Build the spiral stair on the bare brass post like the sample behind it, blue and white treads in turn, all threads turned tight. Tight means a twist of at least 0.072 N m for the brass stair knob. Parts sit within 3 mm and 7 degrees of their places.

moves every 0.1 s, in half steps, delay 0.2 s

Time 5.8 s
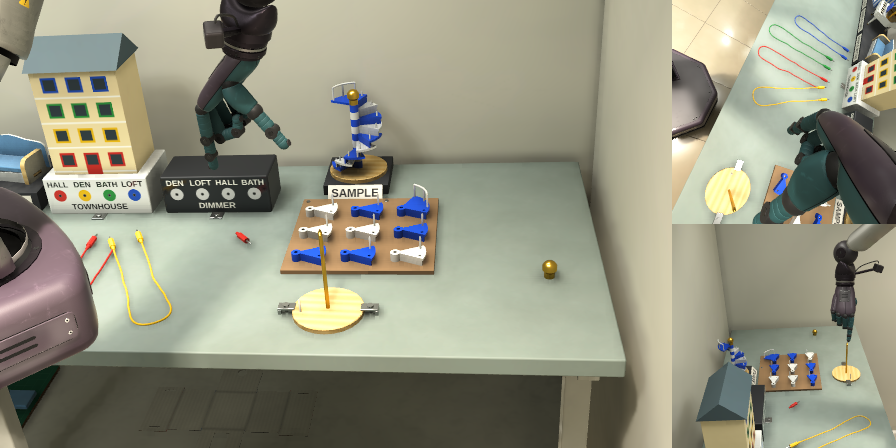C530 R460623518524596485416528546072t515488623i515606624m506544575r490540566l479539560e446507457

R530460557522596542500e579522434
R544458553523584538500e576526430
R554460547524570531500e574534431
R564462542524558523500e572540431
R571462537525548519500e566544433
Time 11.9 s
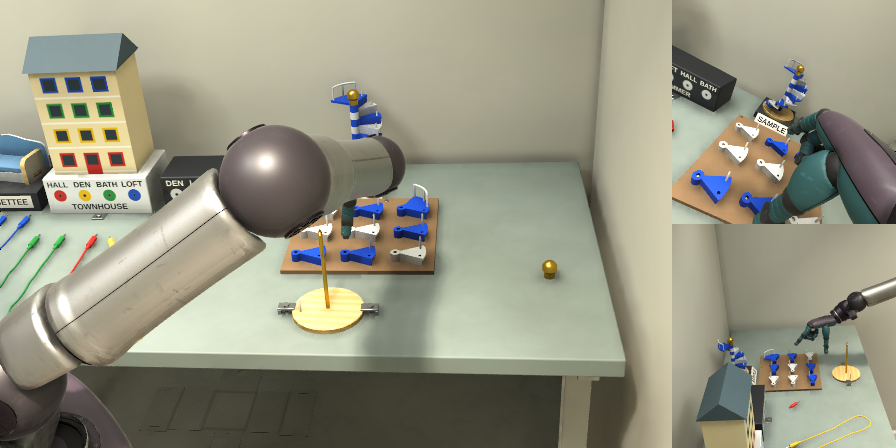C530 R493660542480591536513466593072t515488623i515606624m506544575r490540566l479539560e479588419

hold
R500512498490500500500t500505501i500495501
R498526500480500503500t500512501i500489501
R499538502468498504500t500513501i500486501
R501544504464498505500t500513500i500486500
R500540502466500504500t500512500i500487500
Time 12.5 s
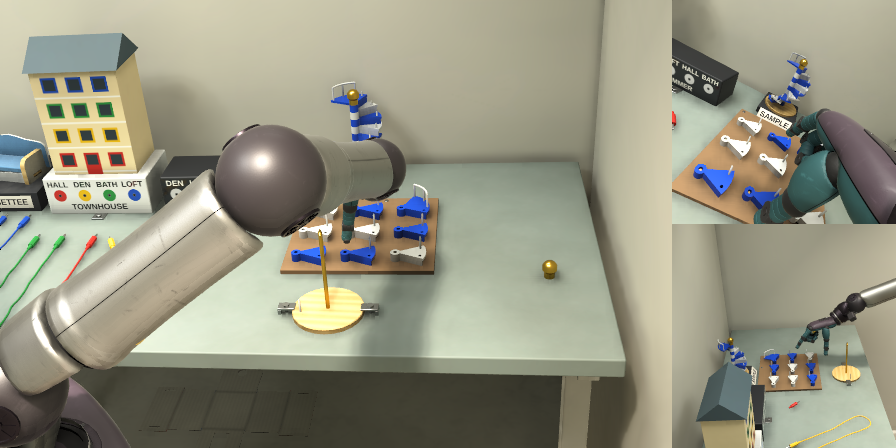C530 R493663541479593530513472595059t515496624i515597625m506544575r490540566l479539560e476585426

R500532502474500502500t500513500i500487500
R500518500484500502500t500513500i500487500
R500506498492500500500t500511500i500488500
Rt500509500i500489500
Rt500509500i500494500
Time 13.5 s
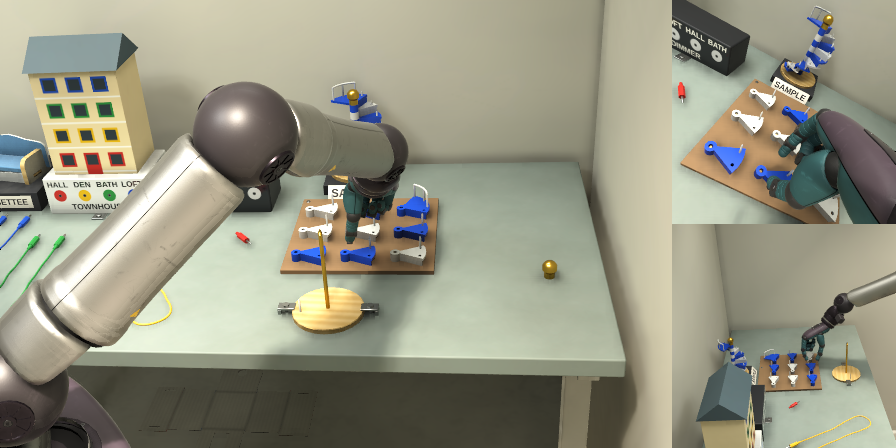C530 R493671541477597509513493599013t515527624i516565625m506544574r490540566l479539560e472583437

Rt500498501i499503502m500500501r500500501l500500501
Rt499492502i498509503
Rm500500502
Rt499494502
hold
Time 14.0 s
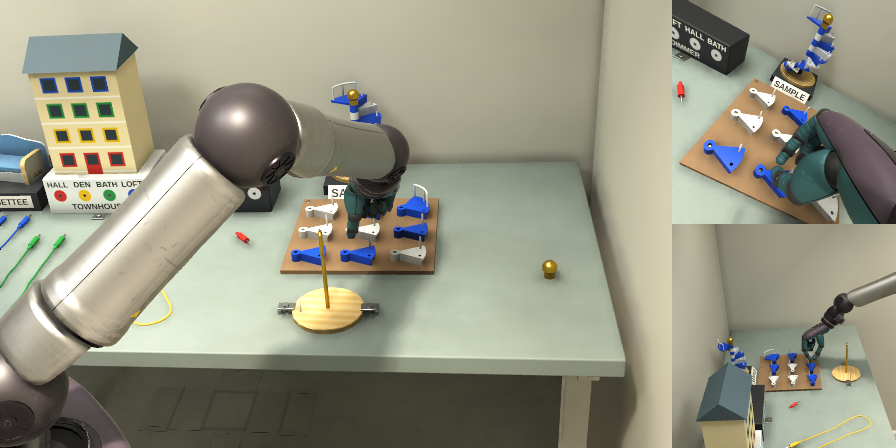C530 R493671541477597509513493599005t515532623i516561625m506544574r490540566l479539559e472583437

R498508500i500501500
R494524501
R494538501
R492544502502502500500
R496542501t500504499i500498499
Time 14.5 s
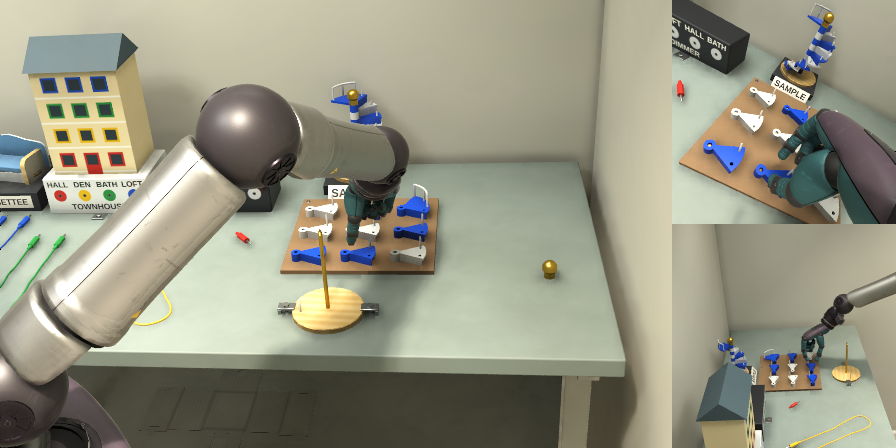C530 R493673542477597509513493599010t515529625i515564625m506544575r490540566l478539560e473585438

R496536501t501508498i501494498m500500498r500500498l500500498
R500526498500500500500t500502499i500499500m500500499r500500499l501500500
R498514499t500504499i500497500m500500498r500500499l501500499
R500504498t501506499i501495499m500500497r500500497l501500497
Ri501494498l501500497
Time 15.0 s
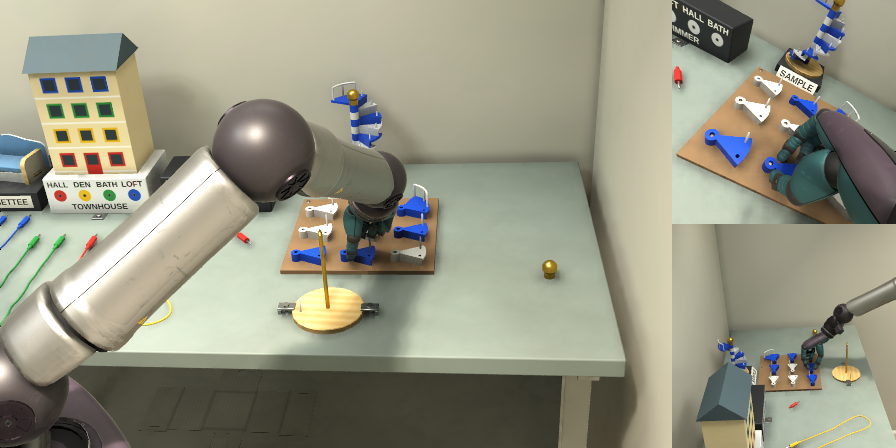C530 R492682542477597510513493599004t515533623i516561624m506544573r490540565l479539559e476589439

Rt500497501i500502501m500500502r500500502l500500502
Rt499498501i499501501r500500503l500500503
Rt500503499i500496499m500500499r500501500l500501500
Rt501507498i501493498r500500497l500500497
Rm500500497r500500497l501500497
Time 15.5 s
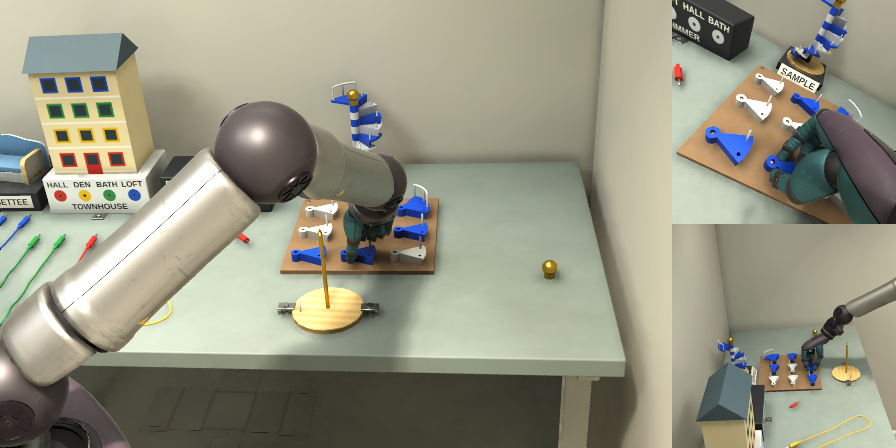C530 R492682542477597510513493599002t515534624i516560625m506544574r490540565l479539559e476589439

Rt500502500i500499500m500500497r500500497l500500498
Rt500501500m500500497r500500497l500501498
Rm500500497r500501498
hold
hold
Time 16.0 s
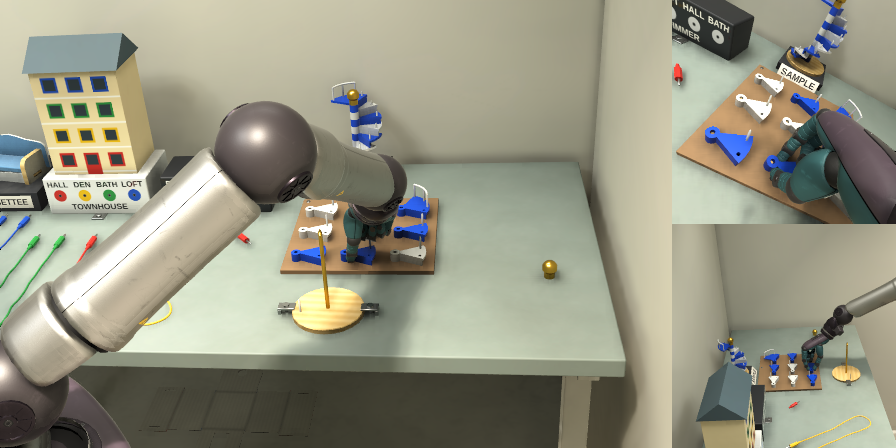C530 R492682542477597510513493599000t516536624i516558625m506544568r490540561l479540555e476589439

hold
hold
Rm500500501
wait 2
Rt499502500
R500494498
R500480498
R500462498t500502499i500497499
R499436496500504500500
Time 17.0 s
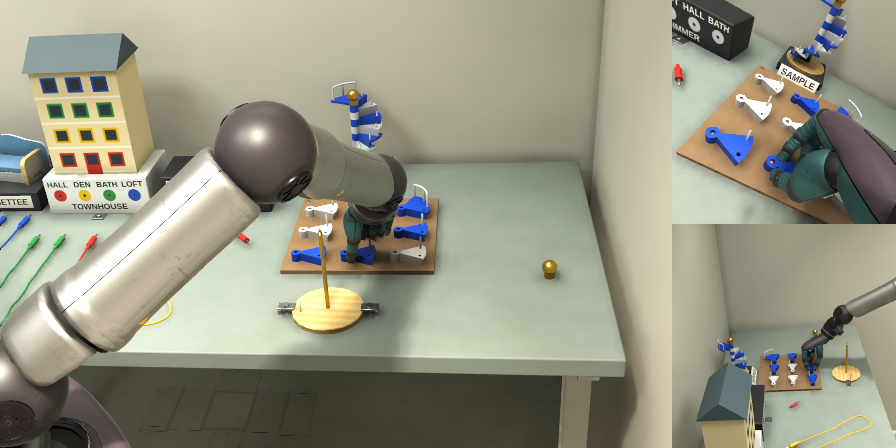C530 R492681542477597510513493599000t515536624i516558625m506544568r490541560l479540554e475588439

R497418495500512500500
R495416489500532500500
R492428483500554500500t501503500i500498500
R489440478500568500500
R489448478500574500500t501504499i501497499m500500499
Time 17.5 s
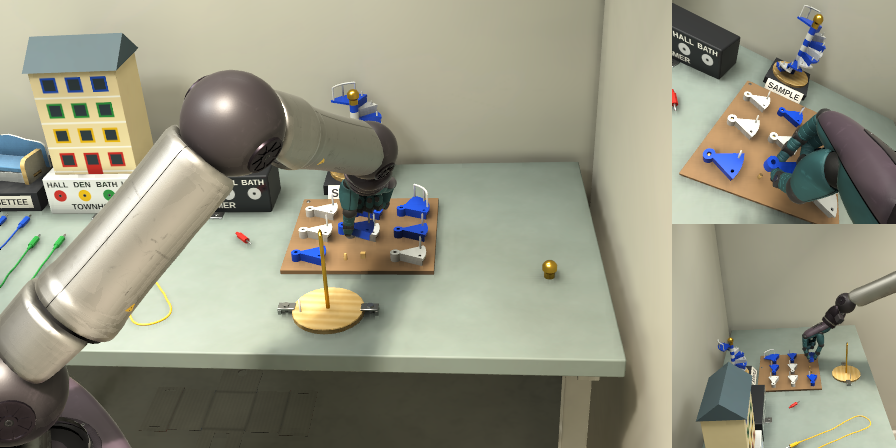C530 R492668541478597512524493597000t515536624i516558624m506544568r490541560l479540554e469580437

R490450478500572500500t501504499i501495499r500501499
R491450480500572500500t501506498i501494498m500500498l500500499
R491452480500568498500t501507498i501493498m500500497r500501498l500501498e352456550
R491452481500564498500t501508497i501492497r499501497e363472545
R491454481500562498500m500500497l500501498e376484540
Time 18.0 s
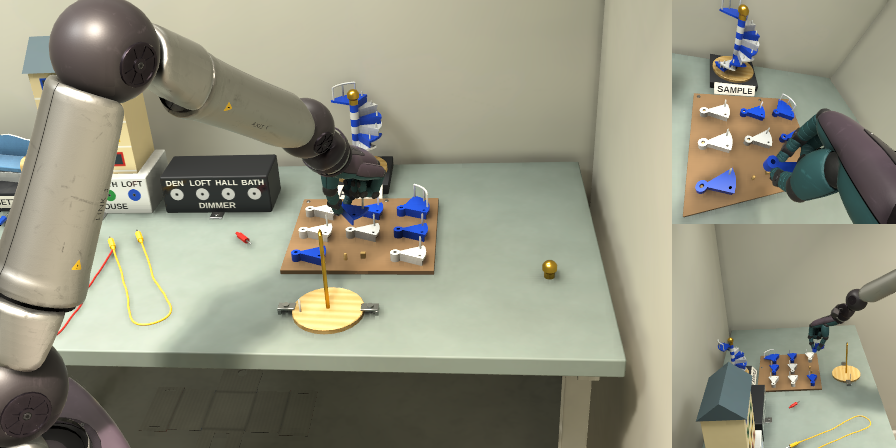C530 R490656537488597522574494567000t516537624i516557625m507544566r490542559l478541553e435559445

R491454481500566500500m500501498e386492538
R489452480500570498500r500501499e397498533
R490454478498574499500e409504530
R490456476498576499500
R489466470498576499500
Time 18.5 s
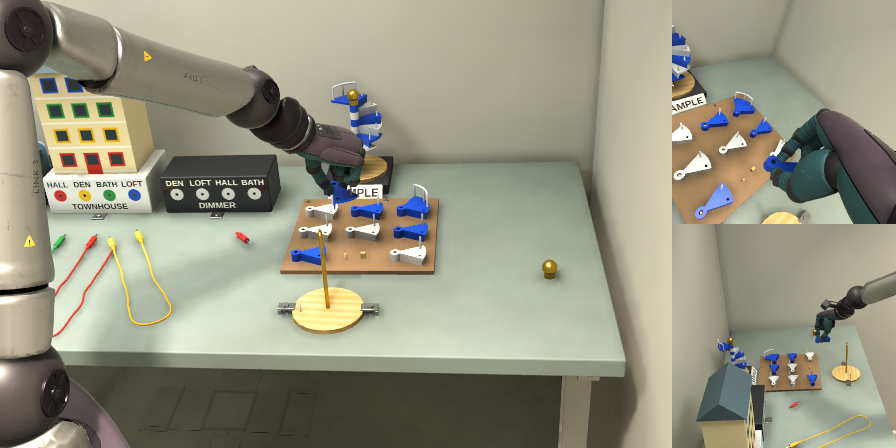C530 R488646533500597526597494523000t516537623i516557625m507545563r490543556l478542551e411557451

R485476463498576499500
R481486457498576499500
R479494454498578499500
R478500452498578499500
R478502450498576499500
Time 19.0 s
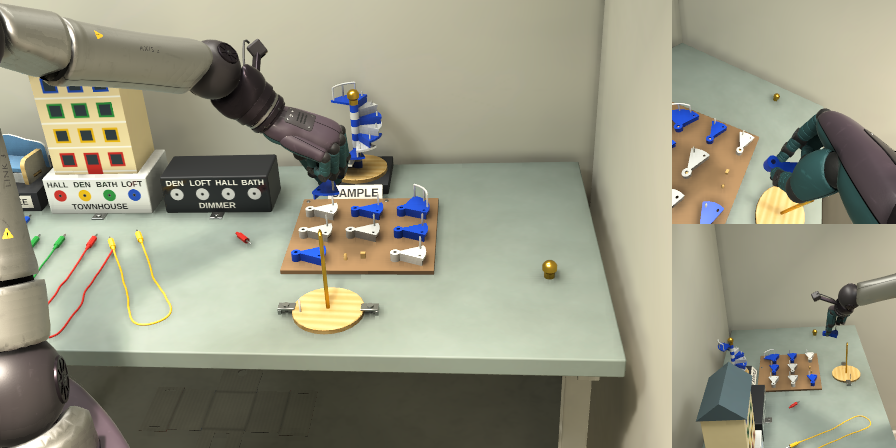C530 R486641525514597522594494467000t516537623i516557625m507545563r490543556l478542551e399560457

R478502450496576501500
R480500449496576501500
R480502451496576501500
R481502455498570500500
R484502461498558500500
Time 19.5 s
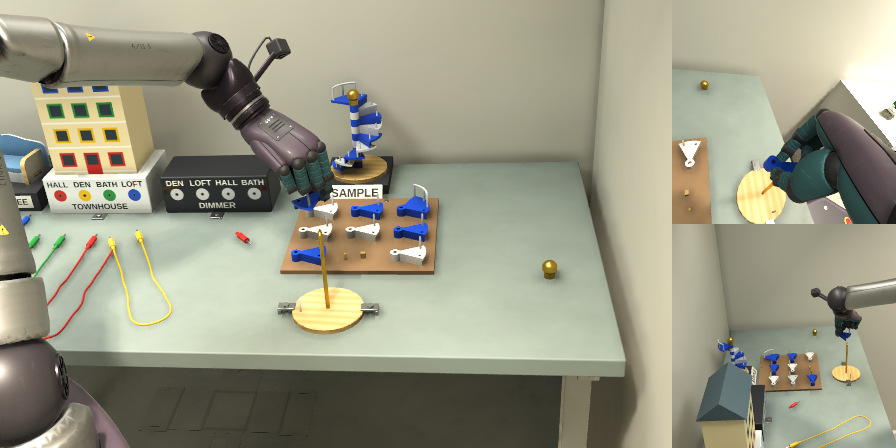C530 R482641515524597510561493421000t516537623i516557625m507545563r490543556l478542551e395566466

R489500470498542500500
R493500481498524500500
hold
hold
hold
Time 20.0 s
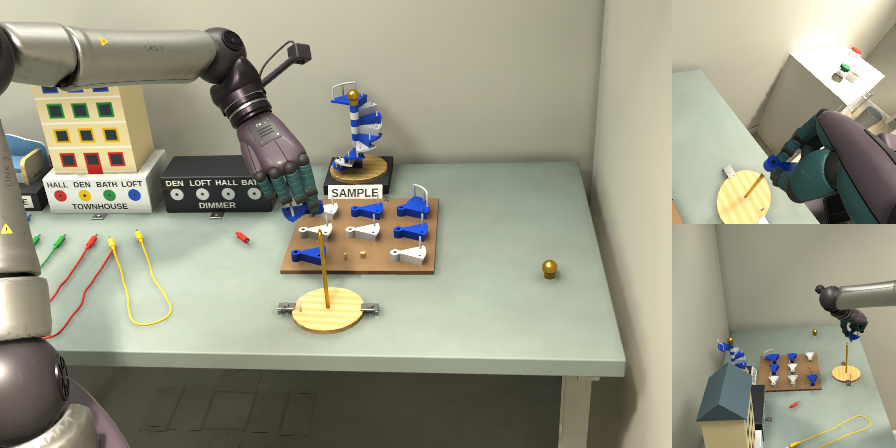C530 R480642509526597502535493407000t516537623i516557625m507545563r490543556l478542551e395570471

R500516500498506509500
R502530501497510515500
R502538501497510515500
R502532500
R500526498
R500526498
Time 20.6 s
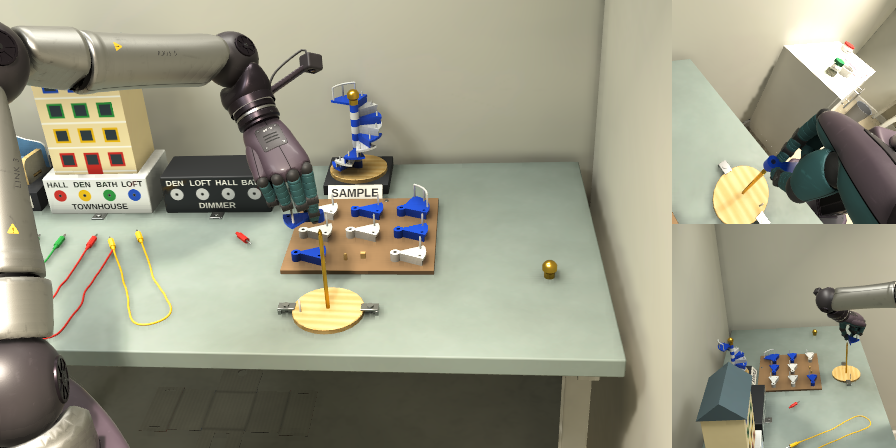C530 R480647510519598499531493405000t516537623i516557625m507545563r490543556l478542551e399573475

R500536498
R499550496
R499568496
R500584498
R500594498
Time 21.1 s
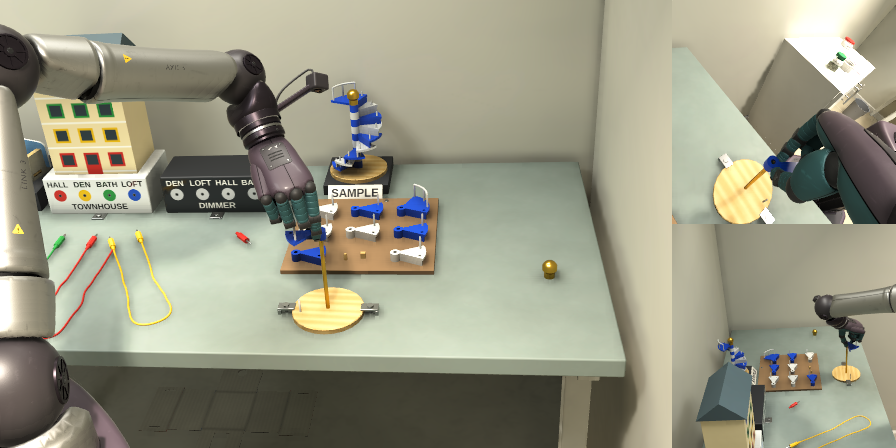C530 R480655510518598499531494405000t516537623i516557625m507545563r490543556l478542551e399576478

R500596498
R499582496
R499564496
R500538498
R500518498
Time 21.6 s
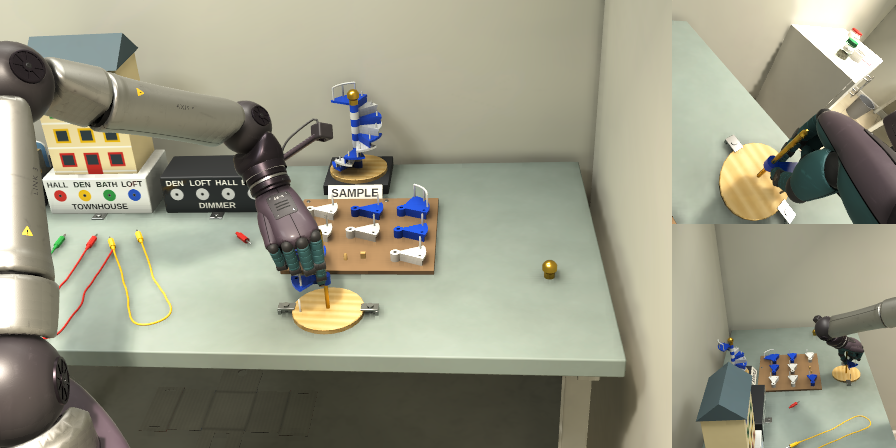C530 R480674510518598499531493405000t516537623i516557625m507545563r490543556l478542551e400584485

R501506498
hold
hold
hold
R499500496500496500500t501503499i500497499
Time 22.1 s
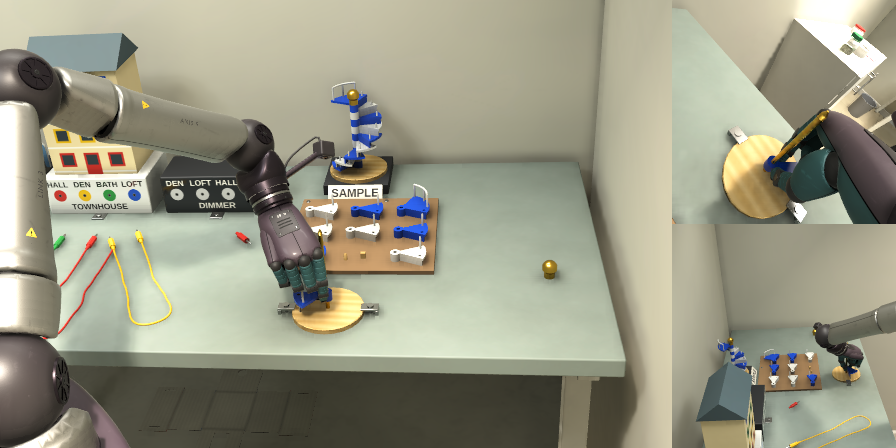C530 R480678510518598499531494405000t515537623i516557624m507545563r490543556l478542551e400585486

R499502496500494500500t501502500i500498500m500499502r500499501l501499501
R499506496m500499503r500499502l501499502
R500512498m500499503r500499503
R500516498t501504499m500500502l500500502
R500518498
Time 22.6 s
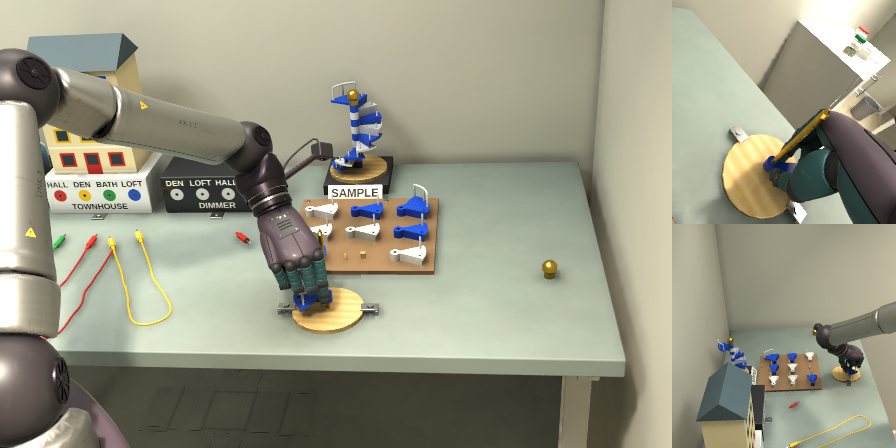C530 R480679509518598500534494406000t515536624i516557625m507544566r490542558l479541553e400585486

R500512498
hold
hold
hold
Rt500503499m500500501
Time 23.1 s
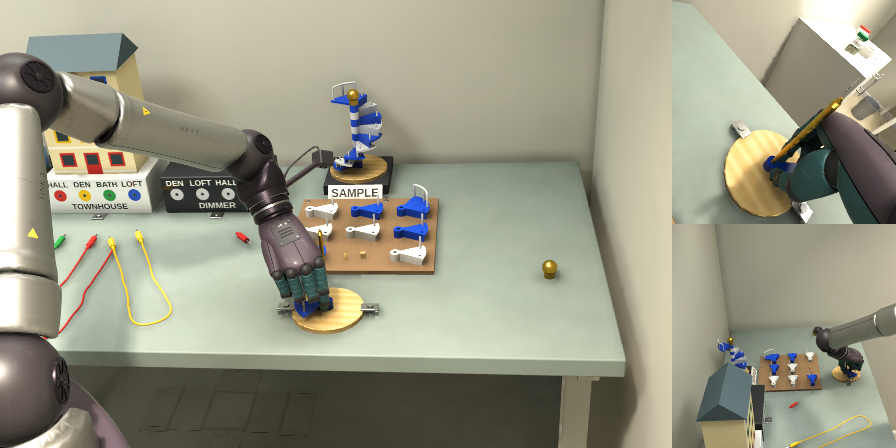C530 R480682509518598500533494406000t515536624i516558625m507544567r490542560l478541554e400587487

Rt500501500i500499500
Rt500499500i500501500m500500499
Rt500498500i500502500m500500499
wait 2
R499496496t500495500i499505500m500500502r500500502l500500502
R497476497m500499505r500498503
R495450495500498500500r500499504
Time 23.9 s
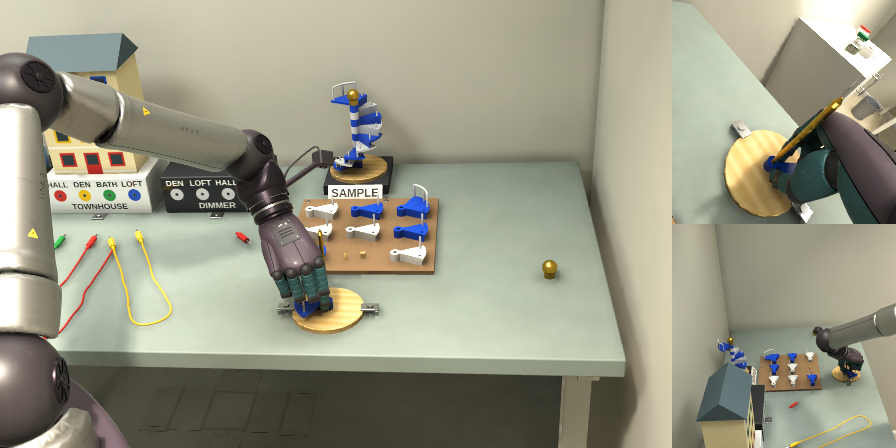C530 R480682509518598500533494406003t515534624i516560625m507544566r490542560l478541554e400587487

R494420491500486500500t500498500i500502500m499500505r500498503l500500502
R493400487500470500500m499500502r500500502
R496388482500450500500m500500502r500500502
R497386480500436500500
R501386479500428500500m500500501l501499501
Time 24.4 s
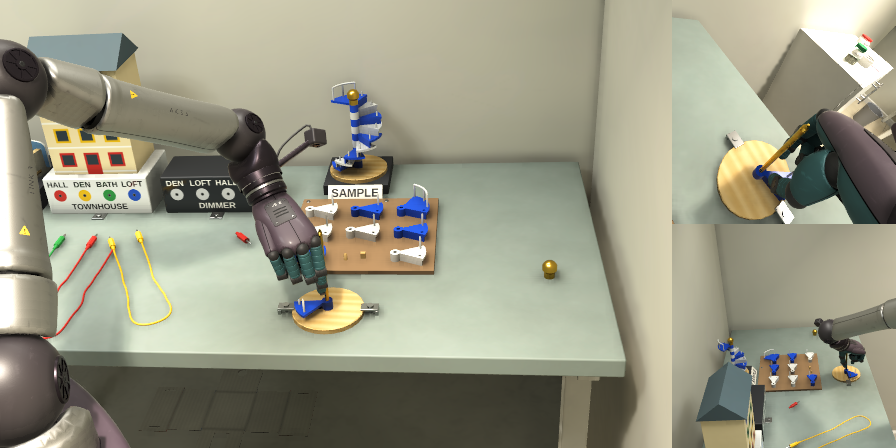C530 R479668508518598502543494410010t515529624i515565625m506544573r490540564l478541557e396575477

R504392481500424500500r500500501
R513412493500424498500
R522438505499424496500l500499501
R533474525501424494500
R540502538501424494500
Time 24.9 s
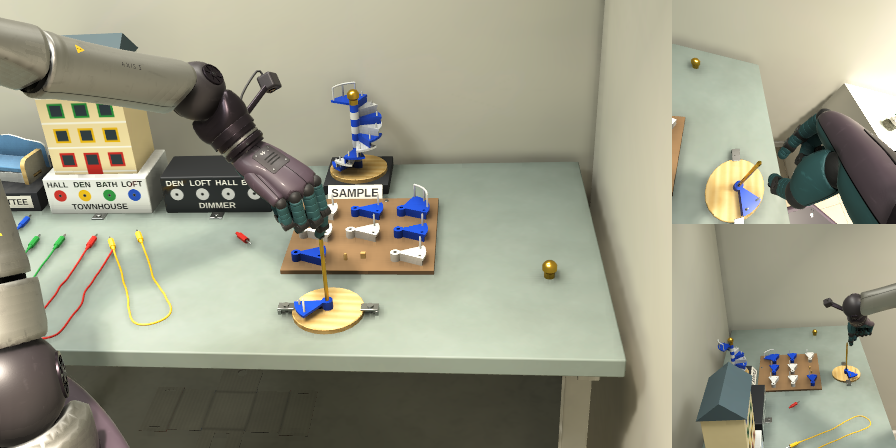C530 R480646506515598511584494446010t515529624i515565625m506543574r490540566l479540559e395558451

R546518545502424493500
R551522547502424491500
R551524547504424493500
R550524546506426492500
R544520539507436494500
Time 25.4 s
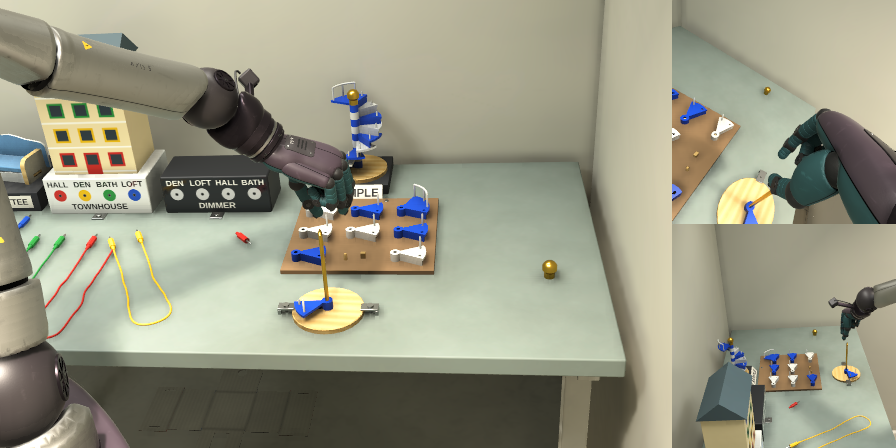C530 R489646515511598518599489500010t515529624i515565625m506543574r490540566l478539559e403556448

R537516532505448497500e580500489
R531512527505458497500e580502483
R528512524505460497500e589506475
R528512522505462497500
R527510520504462499500
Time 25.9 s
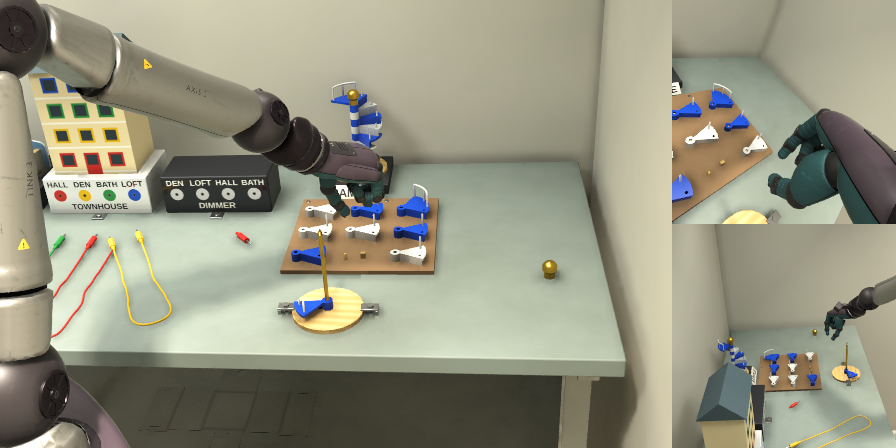C530 R497651524504597524590485542010t515529624i515565625m506543574r490540566l478539559e421556445

R526510523504462499500
R526510523504462499500e618530445
R529512528506454499500e633548439
R535514535508448498500e647570434
R540520540508440500500
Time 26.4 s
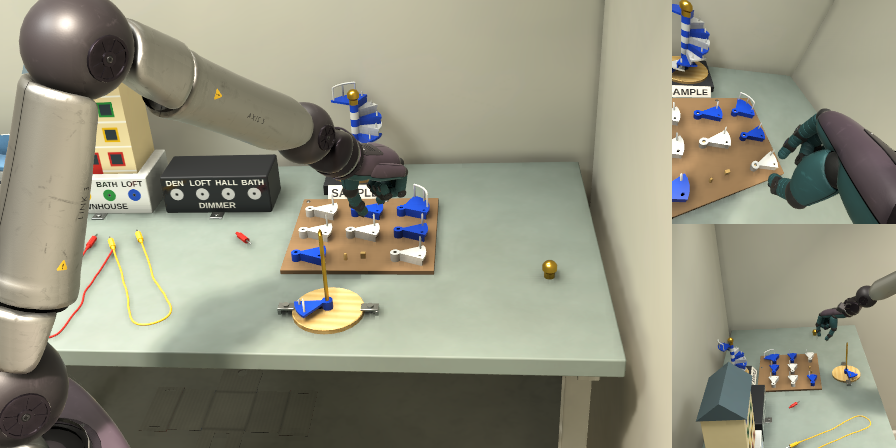C530 R502654529499596527574483565010t515529624i515565625m506543574r490540566l478539559e445561435

R543528543507432502500
R542550537499430504500
R534578529489434507500
R519594518483446508500
R505590511481460507500
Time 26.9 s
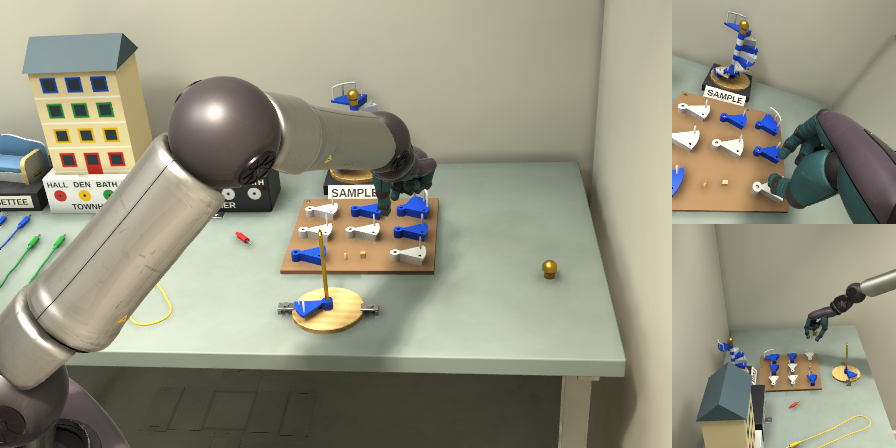C530 R511660538485596525537482591010t515529624i515565625m506543574r490540566l478539559e477587426

R499564504486474503500
hold
hold
hold
R500500498
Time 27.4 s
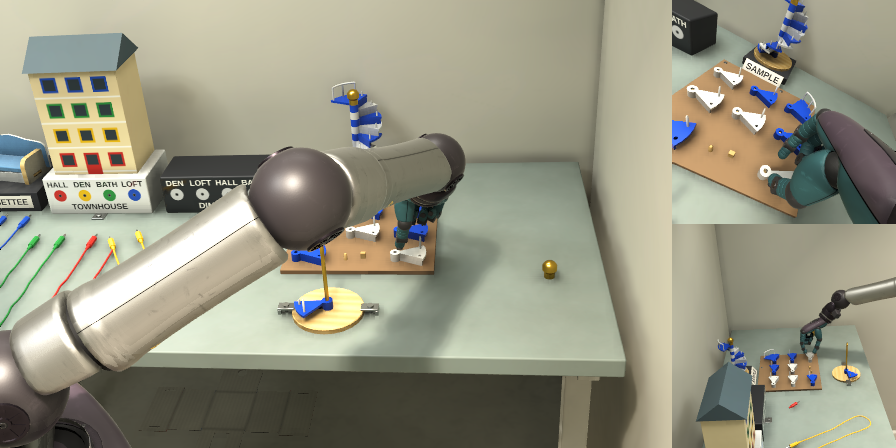C530 R512675540477597510514493599010t515529624i515565625m506543574r490540566l478539559e483599433

hold
R500508498
R498522499
R498534499498498500500t500501500i500498500l501500500
R500536500t500505499i500494499m500500499r500500498l501500499
R500526500t500501500i500499500m500500501r500500499l501500500
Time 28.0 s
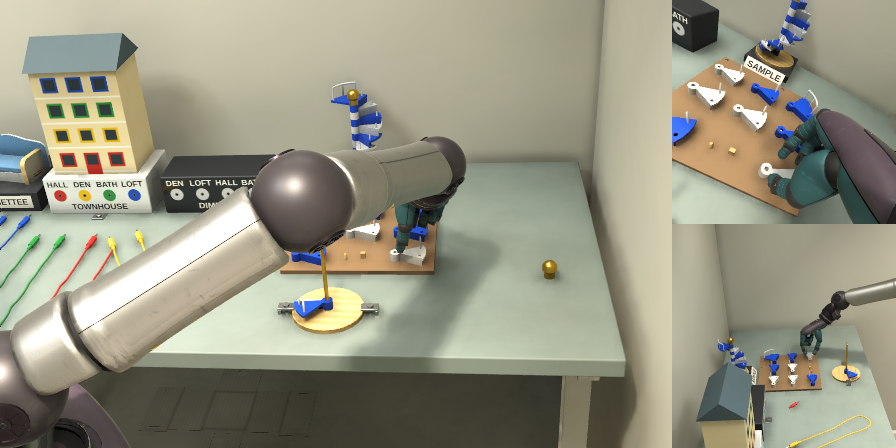C530 R512678539477597510514493599010t515529624i515565625m506543574r490540566l478539559e484601433

R500514498t500505499i500496499m500500499l500500499
Rt500499500i500499500m500500501r500500501l500500501
Rt500503499i500495499m500500499r500500499l500500499
Rt500501501i500498501m500500501r500500501l500500501
Ri500498501
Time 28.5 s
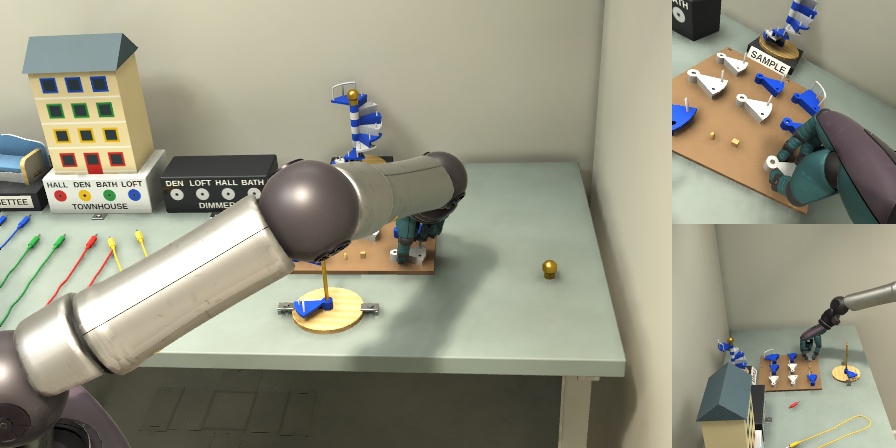C530 R512682540477597509513494599004t515533623i516560625m506543574r490540566l479539559e485603434

Rt500501501i500497501
Rt500504500i501495500
Ri501495500
Rt500502500i501496499
Rt500505498i501492497m500500498r500500498l500500499
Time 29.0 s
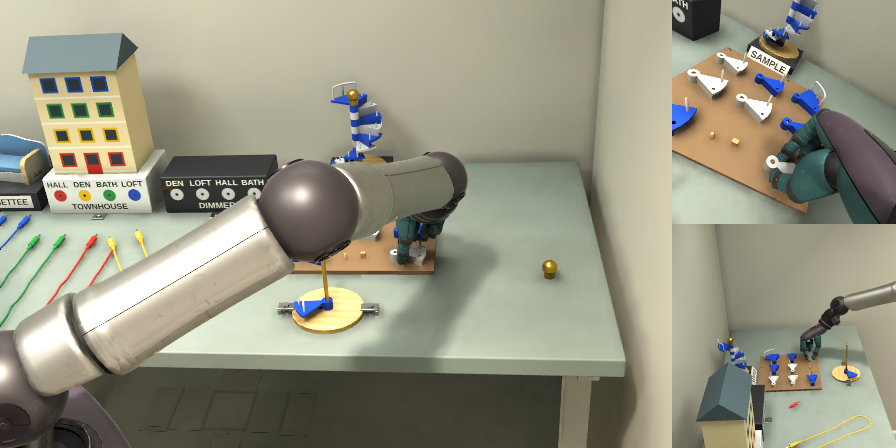C530 R512682540477597509513494599001t515535624i516557626m506543574r490540566l479539560e485603434

Rt501510497i502488495m500500497r500500497l501500497
Rm500500497
Rm500500497r500500497l501501497
Rm500500497r500500497
Rm500500497r500500497l500500498
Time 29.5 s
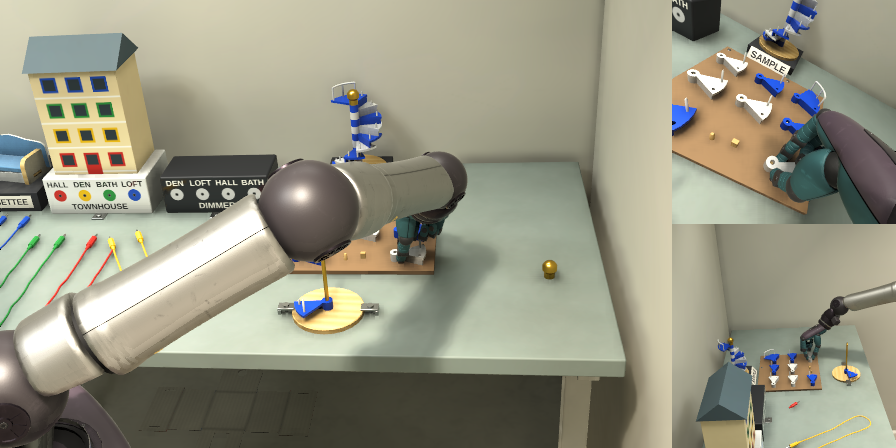C530 R512682540477597509513494599000t516536624i517556626m506543571r490540563l479539557e485603434

Rm500500497r500500497l500500498
hold
R500490498m500500497r500501497l500501498
R500474498
R497450497502502500500m500500497l500501498
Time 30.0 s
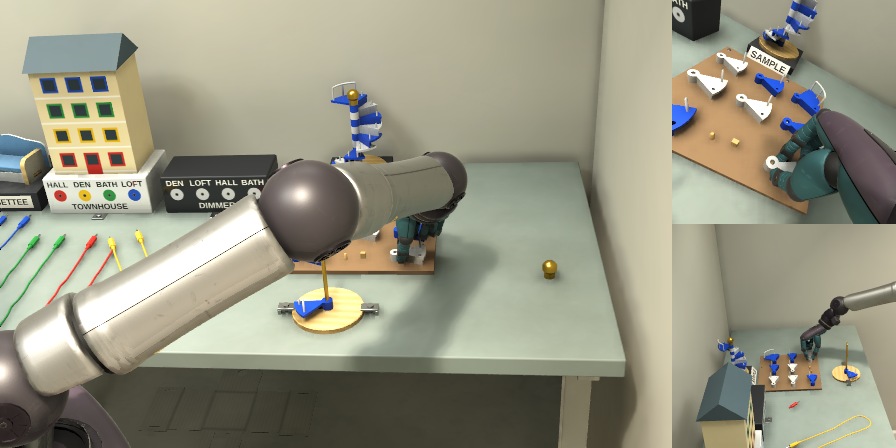C530 R512682540477597509513494599000t516536624i517556626m506544567r490540559l479540553e485603434

R497426497502506500500m500501498r500501498
R492416492500520500500
R484416483500540500500
R473424474500560500500i501490497m500501499r499502499l500501499
R470432468500570500500
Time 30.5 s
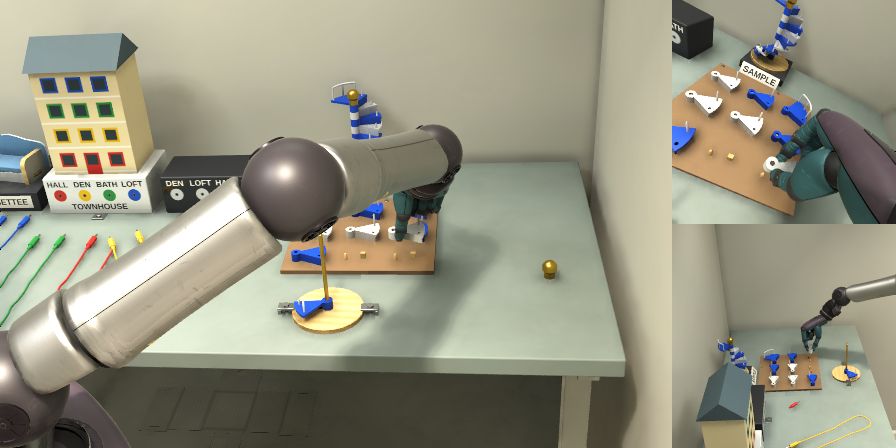C530 R511668539478597512523493597000t515536624i517555625m506545564r490541556l478541551e479591431

R470436468500574500500
R470440470498574500500
R470440470500574500500
R470438470500574500500
R470438468500572500500e351442546
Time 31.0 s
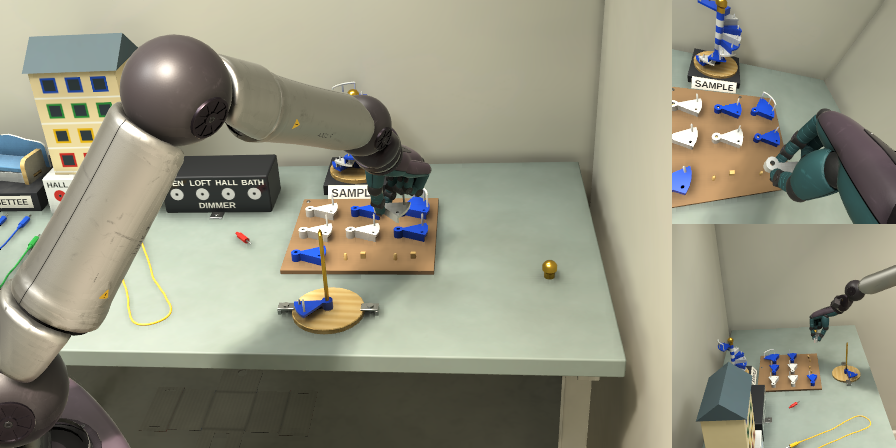C530 R505655533487597521570494571000t515536624i516555626m506545563r490543556l478542551e451565435

R468442469500572500500e368460534
R467452465500572500500
R462464462500574498500
R457476459498574499500
R452486454498576499500
